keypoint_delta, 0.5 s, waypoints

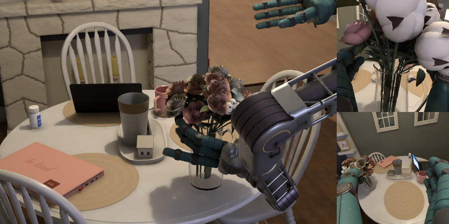R 376 562 2006, -96 18 -23, -20 15 97, 202, tips 0 -119 232, 37 116 235, 0 116 235, -37 116 235. L 120 796 1618, -55 -26 79, 83 -5 56, 180, tips 0 107 233, 37 -103 235, 0 -101 235, -37 -164 206. Camera 1773, 0 42 91, 100 1 0

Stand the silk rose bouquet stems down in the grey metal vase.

R500500500 L500498500485502490515500510t500492500i500498500m500512499r500501500
